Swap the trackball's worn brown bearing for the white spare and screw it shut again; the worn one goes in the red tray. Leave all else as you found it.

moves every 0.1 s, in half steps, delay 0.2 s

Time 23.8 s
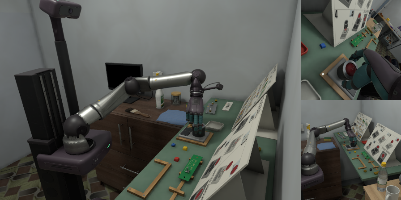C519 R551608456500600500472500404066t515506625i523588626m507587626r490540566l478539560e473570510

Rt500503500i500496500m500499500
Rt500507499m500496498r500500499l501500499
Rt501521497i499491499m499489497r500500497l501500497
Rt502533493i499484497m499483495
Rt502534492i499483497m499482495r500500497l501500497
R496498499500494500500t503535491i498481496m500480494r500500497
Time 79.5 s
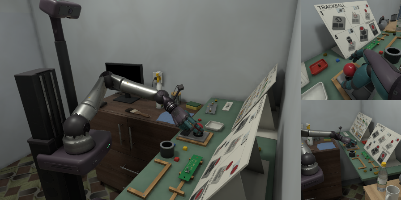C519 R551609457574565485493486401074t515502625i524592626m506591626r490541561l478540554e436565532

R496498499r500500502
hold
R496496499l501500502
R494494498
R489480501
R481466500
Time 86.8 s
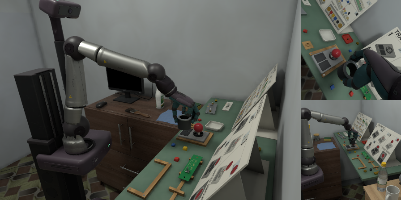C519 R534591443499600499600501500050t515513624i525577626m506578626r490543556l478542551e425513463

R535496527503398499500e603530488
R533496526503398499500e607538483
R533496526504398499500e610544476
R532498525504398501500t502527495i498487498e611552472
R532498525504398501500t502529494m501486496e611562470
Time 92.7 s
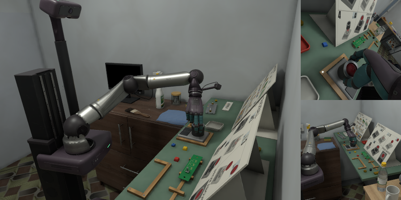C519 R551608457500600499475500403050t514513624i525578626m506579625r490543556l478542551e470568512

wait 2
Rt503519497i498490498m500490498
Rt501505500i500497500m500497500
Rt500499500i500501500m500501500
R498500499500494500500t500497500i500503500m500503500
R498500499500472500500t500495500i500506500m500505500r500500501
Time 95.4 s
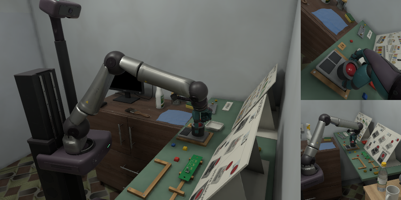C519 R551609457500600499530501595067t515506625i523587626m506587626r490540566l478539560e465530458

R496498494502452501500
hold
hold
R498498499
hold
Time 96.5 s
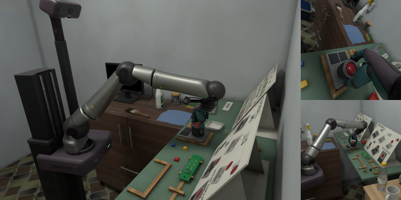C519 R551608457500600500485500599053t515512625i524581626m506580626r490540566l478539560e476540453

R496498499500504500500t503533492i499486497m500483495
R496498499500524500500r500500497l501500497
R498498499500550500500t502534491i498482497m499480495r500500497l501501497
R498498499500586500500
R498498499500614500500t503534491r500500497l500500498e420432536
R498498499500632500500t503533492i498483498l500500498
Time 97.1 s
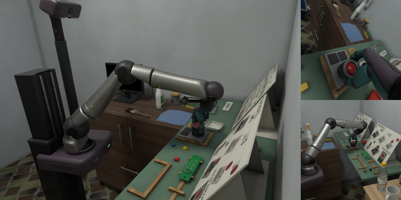C519 R551609456500600500495500600050t515515624i524580625m506580625r490540562l479539556e474538453

R496498499501640498500t503532492i499485498m501483496r500501497l500500498
R496498499501644498500t502531493i499486498m501484496l500501498
R496500499499644497500t502529494i499488499m501485497e409458577
R496500499498638499500t503527495m500485497r500501499l500501499
R496500499498632499500t504526495i498489499m500486497l500501499
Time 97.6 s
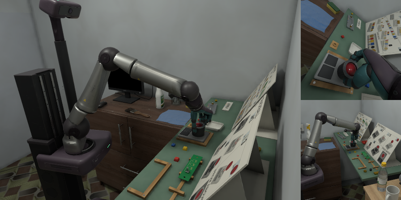C519 R551609456499600500573501568050t514514625i524579625m506579625r490541558l479540552e457525462

R498502499498626499500t504525495r500501499e468528643
R498502499498624499500t503524496r500501499
R497500501498626499500t502526494i498488498r499501499
R499498502496632499500t502528494i498487498m499485496e526642699
R499498502496638501500t503530493
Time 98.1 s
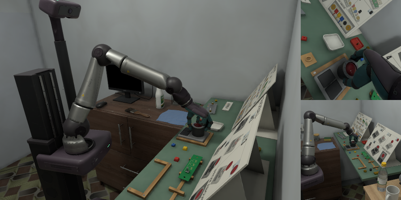C519 R551609456499600501598502482051t515513625i524579626m507579625r490542556l478541551e447525485

R499498502496642501500t503532493i498487498m500484496r500501500
R499498502496644501500t503533492i498486498m500484496
R499498502497644501500e604638518
R498498499497636503500t504531493i499487498
R496500499497616503500m500484496
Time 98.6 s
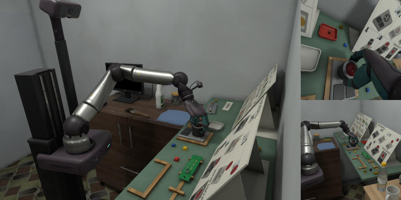C519 R551609456500600502543501410051t514513624i524579625m506579625r490543556l478541551e455554515

R496498499499586504500t504529493
R496498499499552502500t504529494i498488498m500485496
Rt504528494
Rm500486497
Rt503527495
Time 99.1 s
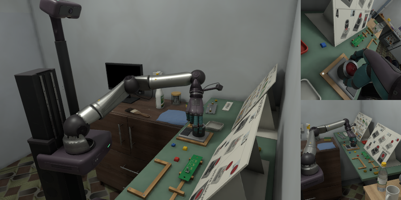C519 R551609456500600500471500404051t514513624i524579625m506579625r490543556l478541551e472568510

hold
Rt502523496i499490499m500488497
Rt501510499i500496500m500495499
Rt500499500i500501500m500501500
R498498499500498500500t500497500i500503500m500503500
R498498499500496500500t500496500i500505500m500505500
R498498499500476500500t500492500i500509500m500509500r500498503l500500502
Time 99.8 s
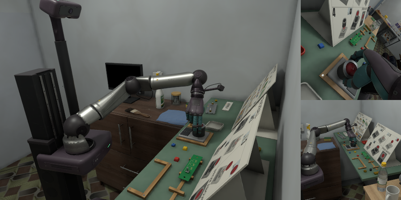C519 R551609456500600500467500406054t515511624i524581626m506580626r490543556l478541551e473569509

R498500499500452500500t500495500i500505500m500506500r500497504l500499503
R496500499500416500500t500498500m500502500r500498507l501498506e431464547
R496498501500388500500
R496498499500370500500t500501500r500500504l500500503
R496498499501362498500r500500502l500500502e402382490
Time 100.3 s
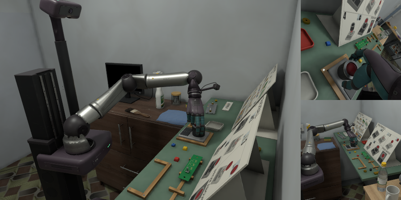C519 R552609456499600501496501400068t515505624i524588626m506588626r490540562l478540556e468566513

R497498497501358498500r500500502
R496500499501358498500
R496500499499362497500r500500501l501500501
R496500499499368496500
R497496501499372496500e486396310
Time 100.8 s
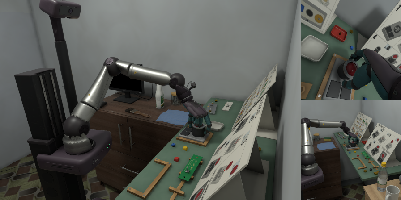C519 R551610456497600501580503440067t515506624i524588626m506587626r490540566l478539559e451542508

R497490501502374494500
R497486501502374494500e523468358
R498488499504368495500e545496384
R500490500503362497500
R501494498503358497500
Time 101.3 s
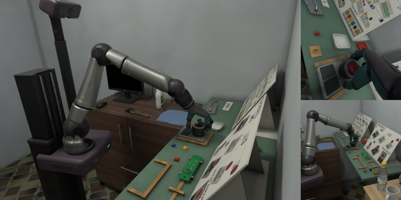C519 R551610456498600499597502524067t515506624i524588626m506587626r490540566l479539559e448522473

R501494498505356497500
R497494497504356499500
R497496497504364501500e601580450
R496498494504384501500
R496498494504410501500
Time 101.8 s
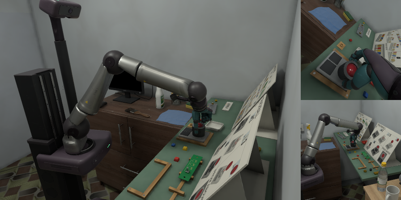C519 R551609457500600498534502594067t515506624i524588626m506587626r490540566l479539559e464529457

R496498494504446501500
hold
hold
hold
hold
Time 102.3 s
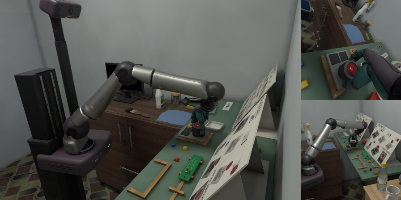C519 R551609456500600500486500599067t515506624i524588626m506587626r490540566l479539559e476540452

Rt500508500i500492500m500492500
R498498499t500512500i500488500m500488500
Rt500511500i500489500m500489500
Rt500499500i500499500m500499500
Rt501507499i499498499m500496498r500500499l500500499
Rt501516498i499494499m500493498r500500497l500500497
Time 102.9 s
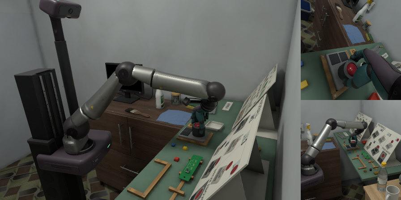C519 R551609456500600500485500599054t515511625i524580626m506580626r490540566l479539559e476540452

R498498499500506500500t501521497i499491499m500490497
R498498499500530500500i499491499r500500497l501500497
R498498499500562500500t501521497i499489499m500488498r500500497
R498498499498598499500l501501498e433436530
R498498499498624499500r500500497l500500498
R496498499498638499500
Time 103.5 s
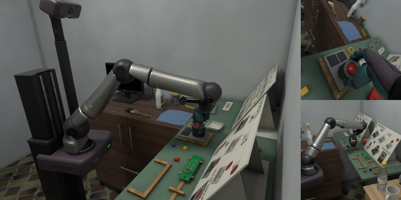C519 R551609457499600500505500600051t515513624i524579625m506579625r490540561l479540555e473538452

R497498497501644498500m500489497r500501497l500500498e399434561
R497498497499644497500
R495500496498644499500
R495500496498636499500r500501498l500501499e435486598
R497500497498628499500
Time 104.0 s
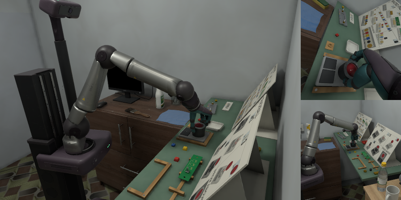C519 R551609457499600500584501554051t514513624i524578625m506579625r490541558l479540552e455524463

R499500497498620499500
R499500497496614499500r499502499l500501499e493568671
R498498499496604499500
R498498499496594499500
R497498497496580501500t505521497
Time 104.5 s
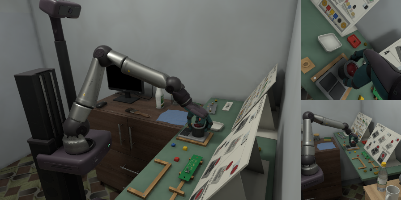C519 R551609457499600502595501470051t514513624i525578625m507579625r490543556l478542551e446525486

R497498497497568501500
R495498496497548501500t508521497
R495498496497530501500t510521497m498487497
Rt513521497
R493498496t515521497m497486497
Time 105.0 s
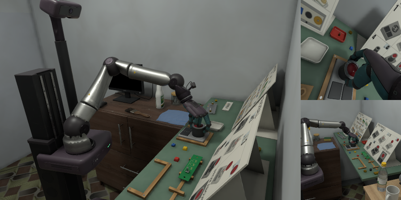C519 R552609457501600501571500429050t508514624i525577625m508581625r490543556l478542551e450542509

hold
Rt516521497
R494498498499508502500
R494500498499520502500
R496500499499530502500
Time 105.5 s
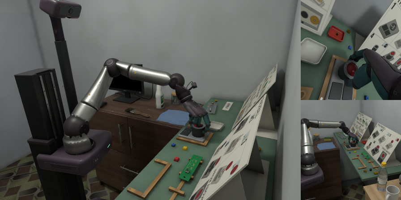C519 R552609457501600500569499427050t511514624i526578626m506580625r490543556l478542551e450544511

R495500496499536502500t514521496i495490498
R495500496499532502500
R495500496
hold
hold
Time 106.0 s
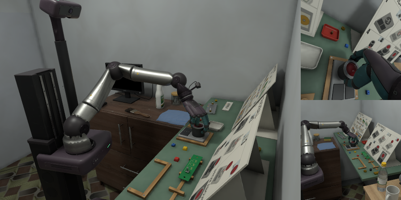C519 R551609456501600500556500417051t512514624i524579625m506579625r490543556l478542551e452549514

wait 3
Rt509513499i498493500m499493499
Rt502502500i500499500m500499500
Rt500498500i500502500m500502500
Rt501496500i500504500m500503500
R496498499t502492500i500507500m500507500r500499501l500499501
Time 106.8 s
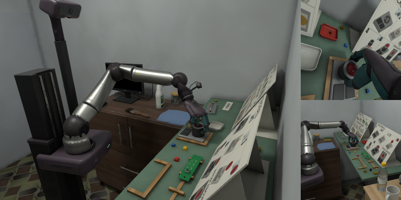C519 R551609456500600500554500416053t510513624i524580626m506581626r490543556l478542551e453550514

Rt503482500i499519500m500520500r500499502
Ri499516500m500516500r500498506l501498505
Rt502491500m500509499r500499504l501499504
Rr500499507l501499506
hold
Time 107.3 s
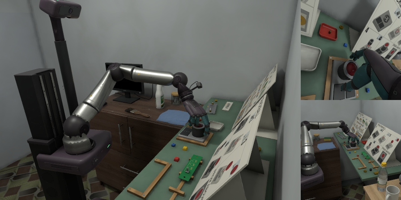C519 R551609456500600500553500415090t514494624i524599626m506599626r490541560l478540554e453551514

Rr500499503l501499503
R498498499r500500502
Rr500500501l500500501
R498496499
R498490499
R499474497
R496456499501502498500e497494497
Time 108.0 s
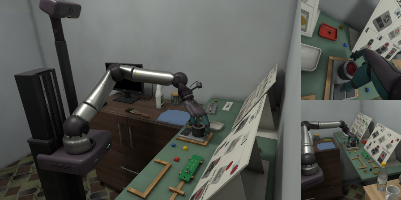C519 R551609456500600500553500415091t514494624i523600626m506599625r490541566l478539560e453551514

R492436497501506496500
R484426499502516488500
R473424499504530476500
R459430497508546465500
R448440497512558453500
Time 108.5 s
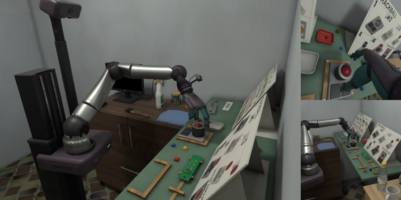C519 R550599456503600500548499413091t514494624i523600626m506599625r490541566l478539560e452549514

R442450497518566447500
R437456498523568444500e442538554
R436458497530568443500
R436460497536566443500
R440462497540562444500
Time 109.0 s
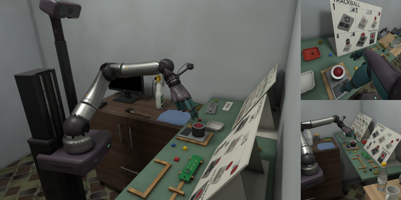C519 R541588456537593502508499400091t514494624i523600626m506599625r490541566l478539560e440552522

R444466496540554450500
R453470497537544458500
R463478498530532468500
R475484498522522478500
R485492499
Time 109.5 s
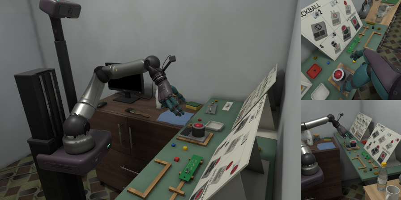C519 R532580456569573503474528408091t514494624i523600626m506600625r490541566l478539560e430556529

hold
hold
hold
hold
hold
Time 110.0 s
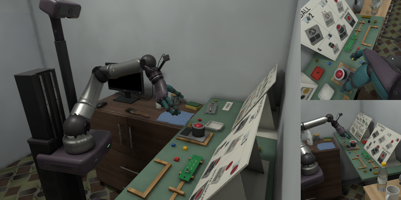C519 R530578456574567503470537412091t514494624i523600626m506600625r490541566l478539560e427556529

hold
hold
hold
hold
hold
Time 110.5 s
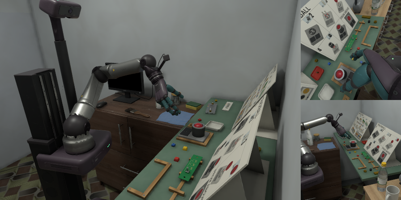C519 R530578456574567503470537412091t514494624i523600626m506600625r490541566l478539560e427556529

done
